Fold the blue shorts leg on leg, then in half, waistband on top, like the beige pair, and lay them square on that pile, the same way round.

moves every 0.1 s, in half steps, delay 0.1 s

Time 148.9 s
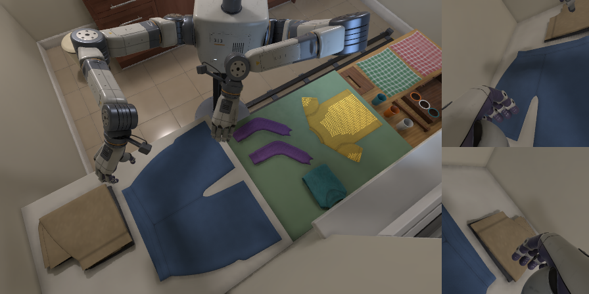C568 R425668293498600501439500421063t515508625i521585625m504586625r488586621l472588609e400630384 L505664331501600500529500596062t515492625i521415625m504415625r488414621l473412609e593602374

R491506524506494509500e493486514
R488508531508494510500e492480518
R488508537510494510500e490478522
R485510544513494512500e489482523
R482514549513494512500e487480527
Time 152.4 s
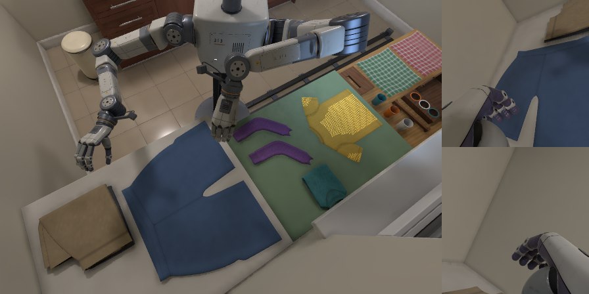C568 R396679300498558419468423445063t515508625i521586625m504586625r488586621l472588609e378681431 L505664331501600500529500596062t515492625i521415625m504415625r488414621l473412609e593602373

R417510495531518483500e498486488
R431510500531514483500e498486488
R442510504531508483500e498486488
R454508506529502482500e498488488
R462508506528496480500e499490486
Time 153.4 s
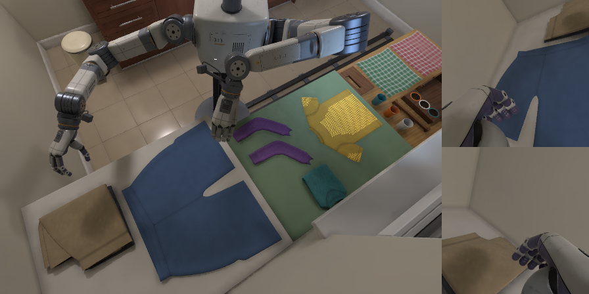C568 R376688301519589458456469416063t515508625i521586625m504586625r488586621l472588609e379678421 L505664331501600500529500596062t515492625i521415625m504415625r488414621l473412609e593602373

R544544466523466503500e523514434
R551540463521466510500e523504434
R558532463519466512500e525500433
R560524463517466513500e529498433
R560518465513466514500e527494437
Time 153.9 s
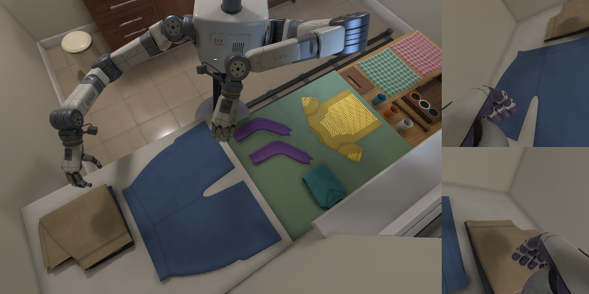C568 R387697294522595478480482404063t515508625i521586625m504586625r488586621l472588609e383679409 L505664331501600500528500596062t515492625i521415625m504415625r488414621l473412609e593602373

R558510465511466514500e528488439
R557502470509466514500e527484443
R553496472509466514500e527480445
R550492475507468515500e525476452
R544488478507472515500e525476454
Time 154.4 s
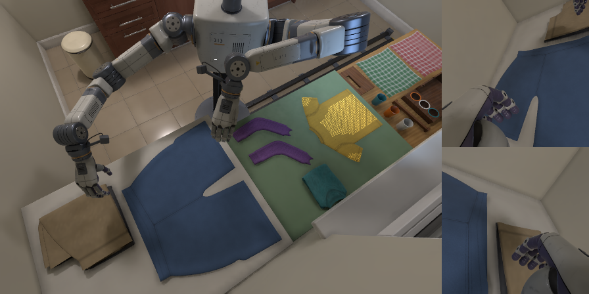C568 R400698287515599492509491401063t515508625i521586625m504586625r488586621l472588609e390677395 L505664331501600500529500596062t515492625i521415625m504415625r488414621l473412609e593602373

R541486479505474513500e524478460
R535484482505476513500e522476467
R532484485504478511500e520476469
R528482488502480510500e517478474
R523486491502484508500e514482479
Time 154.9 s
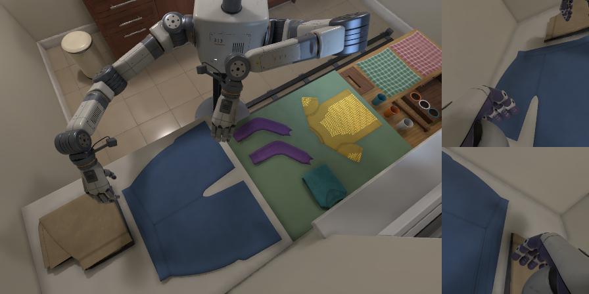C568 R408695283506600499530497405063t515508625i521586625m504586625r488586621l472588609e395671385 L505664331501600500529500596062t515492625i521415625m504415625r488414621l473412609e593602373

R519488492502486508500
R515490495501490506500
R511490496501492504500
R508494498501494504500
hold
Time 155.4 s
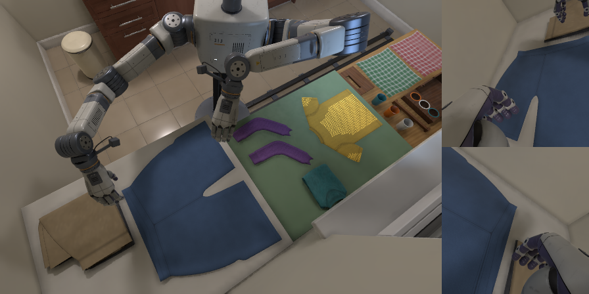C568 R412692282501600500539500408063t515508625i521586625m504586625r488586621l472588609e398668381 L505664331501600500529500596062t515492625i521415625m504415625r488414621l473412609e593602373

hold
hold
R500504498t500502500i500498500m500499500r500499500l500499500 L493510508500496500500t500497500i500502500m500501500r500501500l500501500
R500510498t500507500i500496500m500498500r500498500l500498500 L489520517500490500500t500493500i500504500m500502500r500502500l500502500
R500516500500498500500t500503500i500498500m500499500 L483532526500484500500t500497500i500502500m500501500
R498520500500496500500t500508500i500495500m500497500r500498500l500498500 L480536531500480500500t500492500i500505500m500503500r499502500l500502500
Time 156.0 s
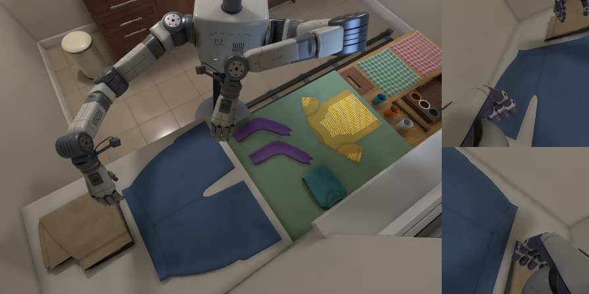C568 R413692281500600500540500408060t515510625i521584625m504585625r488585621l472587609e399668380 L504665332501600500526500597058t515489625i521417625m504415625r488415621l473413609e592602373

R498522500t500499500i500499500m500498500 L476544534500478500500t500502500i500499500m500501500
R500524500500496498500t500499500m500499500r500498500l500498500 L475548536500476500500t500501500i500501500r500502500l500502500
R500526500500496498500m500499500 L475552538500476500500i500499500m500501500e436492497
R500528498500496500500t500500499i500499500r500498500l500498500 L474554540500474500500t500500499m499500500r500502500l500501500
R500530498500496500500t500505500i500497500m500498500l500499500 L474558540500472500500t500495500i500503500m500501500
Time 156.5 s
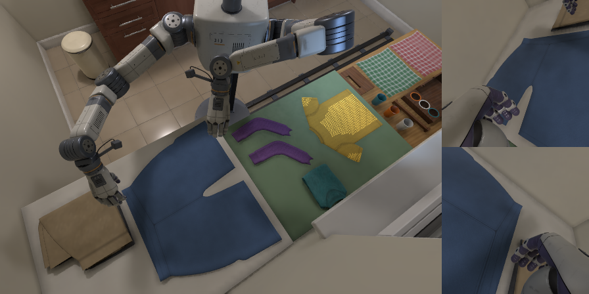C568 R412698282500600500543500410055t515512625i521581625m504583625r488583621l472584609e399670381 L499676340500600500508500600054t515488625i521419625m504417625r488417621l473416609e580600372

R500532500500494500500t499500500i500499500m500499500r500498500l500499500 L472562543500470500500t500499500i500502500m500503500r500502500l500502500
R498532500500494500500t500505500i500497500m500498500l500499500 L474564540500470500500t500495500i500503500m500502500
R498532500t500500499i500499500m500499500r500498500l500498500 L473564538500472500500t500501500i500501500m500503500r500502500e431540474
R500532500500496500500t500505500i500497500m500498500 L477564536500472500500e444566459
R502532498500496500500t500499500i500499500m500499500r500498500 L476564534500472500500t499500500m500501500r500502500l500501500e451586451
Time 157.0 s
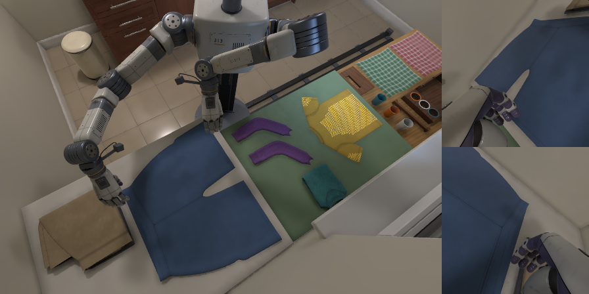C568 R412706282500600500546500411048t515516624i521578625m504581626r488580622l472582609e400674381 L492691351500600500483500599048t515484624i521421625m504420625r487420621l473418609e560607367

R502532498500494500500m500498500l500499500 L480564531500472500500t500495500i500503500e454592455
R500532498t500499500m500499500r500498500l500498500 L480562529500474500500t500501500i500501500r500502500l500502500e457596460
R498530500500496500500m500497500 L483560526500476500500t501495500i500503500m500502500e462592467
R500528500500496500500 L486558521500478500500t500501500i501500500e466588475
R500526500 L489554517500480500500i501500500e470580482
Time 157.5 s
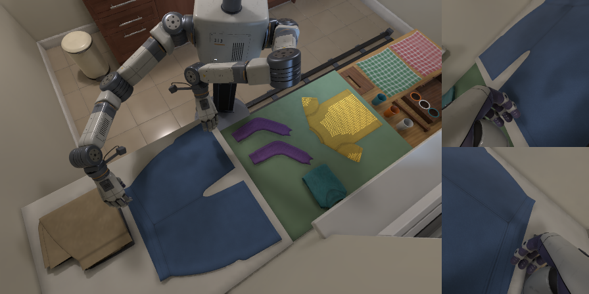C568 R412713281500600500549500413047t515516624i521577625m504578626r488578622l472580609e401676381 L488705357500600500464500593046t515483624i521423625m504421625r487422621l473420609e552624360

R500526500500498500500 L491550514500482500500i500499500e476580485
R500524500500498500500 L492546512500484500500e483578487
R500520500 L494542509500486500500e488572490
R500516500500498500500 L495536507500490500500e492562493
R500514500 L497530505500494500500e499548494
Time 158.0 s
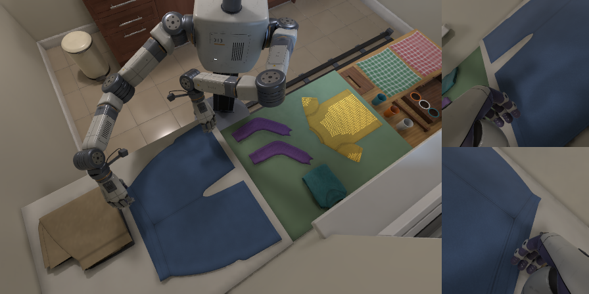C568 R412719281500600500551500414046t515516624i521577625m504577625r488578622l472579609e402678381 L486717361500600500450500587045t515483624i521423625m504423625r487422621l473420609e547645356

L498518502
hold
hold
hold
R498512500 L502510498e502512500
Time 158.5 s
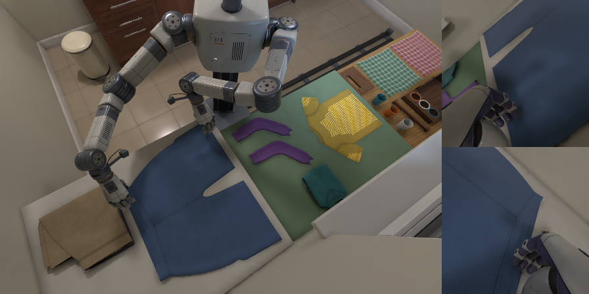C568 R412720281500600500552500414046t515516624i521577625m504577625r488578622l472579609e402678381 L486720361500600500448500586045t515483624i521423625m504423625r487422621l473420609e546649356

R498522500e498508502 L503520495e507528496
R498526500 L503526495e507536496
R498518498 L502520498e505532497
R500516500 L502516500e506530499
R500512500 L500510500e506530499
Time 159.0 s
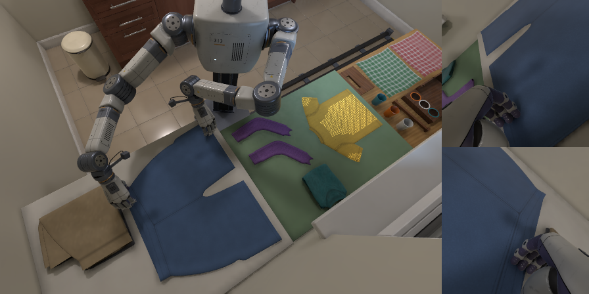C568 R412724281500600500552500414046t515516624i521577625m504577625r488578622l472579609e402680381 L486724360500600500448500586045t515483624i521423625m504423625r487422621l473420609e547654355

R500508500 L500508500e508526498
R500510500i500499500 L500508500e506524499
Rm500501500 L500508500e506516499
Le504510499
hold
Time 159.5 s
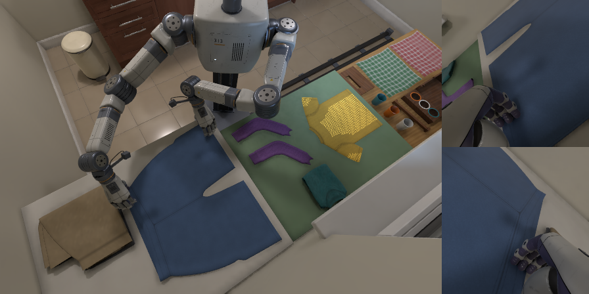C568 R412725281500600499552499414046t515516624i521577625m504577625r488578622l472579609e402680381 L486725360500600499448501586045t515483624i521423625m504423625r487422621l473420609e548660355

hold
Rt500501500
Rr500496500l500497500 Lr500504500l500504500
Rt501509499i500496499m500498500r500494500l500494500 Lt500492499i500504500m500502500r500506500l500506500e504510499
R500508500t501517497i500491498m500496499 Lt501483497i500508499m500504499e502522502
Rt502523495i500488498m500494499r500497500 Lt502478495i500512498m500506499
Rt501520495i500488498m500493499r500497500l500497500 Lt502481495i499513498m500507499r500503500l500503500
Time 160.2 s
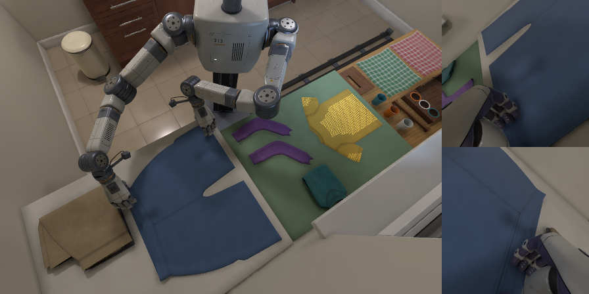C568 R412725281500600500552499414032t516527623i521572624m504574624r488572622l472574609e402680381 L486725360500600499448501586032t515473623i521426625m504425624r487428621l473426609e549662355

Rt501511497i500492499r500496500l500496500 Lt501490498r500504500l500504500
Rt500501501i500495500m500496500r500495500l500495500 Lt499500501i500505499m500503500r500505500l500505500
Rt499495503i500498501m500498501r500495500l500495500 Lt499505503i500503500m500502501r500505500l500505500
Rt499493503i500500501r500496500l500496500 Lt499507503i500501501r500504500l500504500
Ri500500501m500498501r500496500l500496500 Lr500503500l500503500
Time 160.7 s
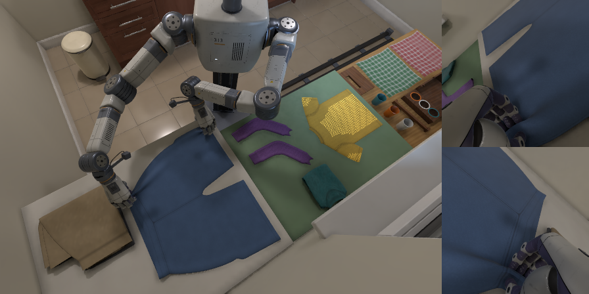C568 R412725281500600500552499414013t517538621i521564624m504568624r488567622l472568609e402680381 L486725360500600499448501585014t516462621i521434624m504432624r487433621l473431609e549662355

Rt499496501r500497500 Lt499504501r500503500l500503500
Rt499498501i500499500l500498500 Lt500501500i500502500m500502500l500503500
Rm500498500r500498500l500498500 Lr500502500
Rt500504499i500497499m500497499 Lt500495499i500505499m500503500
Rt501510497i500494499m500495499 Lt501488497i500508498m500504499
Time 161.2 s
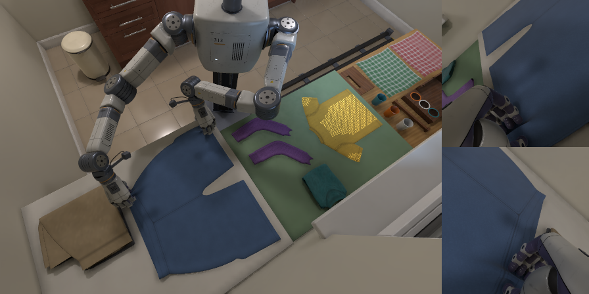C568 R412725281500600500552499414018t516532623i521564625m504567625r488562622l472564609e402680381 L486725360500600499448501585017t516467623i521435625m504434624r488438621l473436609e549662355

Lt501487496i500509498m500504499r500501500
Rr500499500l500499500 Lt501492497m500503499r500502500l500502500
Rt499502500m500498500r500498500l500498500 Lt500499500i500504499m500502500r500502500
Rt499498501i500499500 Lt499504502i500501500m500500501r500502500l500502500
Rt499496502i500500501m500500501 Lt499506502
Rt499496502r500499500l501499500 Lt499507503i500500501r500501500l500502500
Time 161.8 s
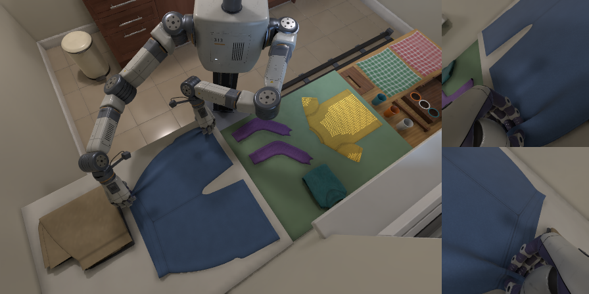C568 R412725281500600500552500414009t516538622i521561624m504563624r488559622l472561609e402680381 L486725360500600499448501585004t516459621i521440624m504438624r488441621l473438609e549662355

Rt499496501r500499500 Lt499506502i500499501r500501500
Rt499498501m500499500r500498500l500498500
Rm500498500 Lm500500501r500501500l500501500
Lt500502501r500501500
Rt499499500m500499500
Rt499498500i500501500r500502500l500503500 Lt500503501r500498500l500498500
Rt500501500i500499500r500499500l501500500 Lt500499500r500500501l500499500
Rt500506499i500497500m500498500 Lt501493498i499503499m500502499
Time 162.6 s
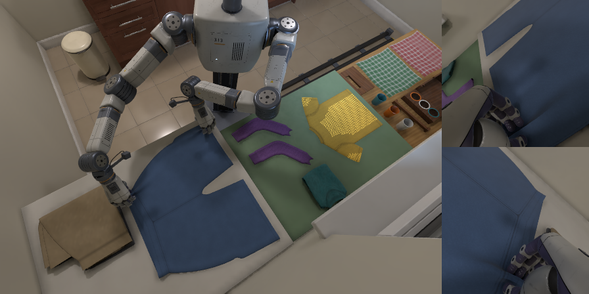C568 R412725281500600500552499414014t515533624i521561625m504563625r488558622l472561609e402680381 L486725360500600499448501585011t515465624i521439625m504438625r488441622l473439609e549662355

Rt501512497i500494498m500497499l500498500 Lt501487496i499506498m500503499r500501500l500501500
Rt501514496i500493498m500496499
Rt501517494i499490497m500495498r500499500l500499500 Lt502486494i500509497m500504499
Ri499490497 Lt502483492i500511496m500505498r500501500l500501500
Rt502522490i499486495m500493498l500499500 Lt502482491i499513496m500506498
Rt502523489i499485494r500499500l500499500 Lt502482491
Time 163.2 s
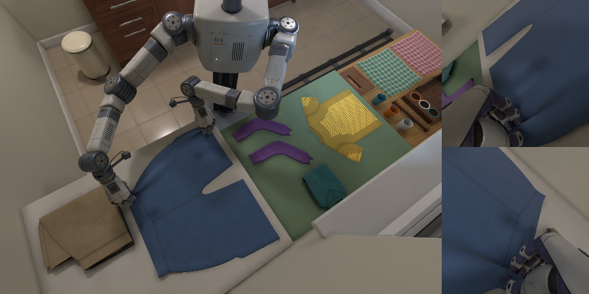C568 R412725281500600500552499414003t517542622i520559625m504559625r488556622l472558609e402680381 L486725360500600499448501585000t516456621i521441624m504441624r488443622l473441609e549662355

Rt502523489i499484494m500493498l500498500 Lt502481490i499514495l500501500
Rm501493497r500499500 Lm500506498r500501500
Rt502523489i500483494m501492497r500498500 Lt503480490l500501500
Rl500499500 Li499515495l500501500
Rt502524488 Lr500501500l500501500
Ri500482493m500492497r500499500l500499500 Lm501506498l500501500
Rl500499500 Lt503479490l500501500
hold
Rt501525488r500499500l500499500 Li500516494r500501500l500501500
Lm500507497
Ll500501500
Rm500492497 Lt502479489
hold
